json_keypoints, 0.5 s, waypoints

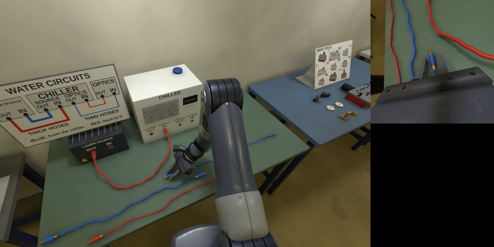R 423 168 16, -23 69 -69, 95 31 0, 24. Base. Camera 21 145 772, 69 -8 -72, -11 -99 0
{"arm": {"points": [450.6, 85.6, 98.2, 402.3, 161.3, 15.5, 444.2, 175.2, 15.5]}, "base": [0.0, 0.0, 0.000]}

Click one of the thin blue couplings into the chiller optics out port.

{"arm": {"points": [450.8, 86.1, 104.1, 413.9, 165.4, 21.3, 432.9, 171.7, 21.3]}, "base": [-0.1, 0.0, 0.000]}
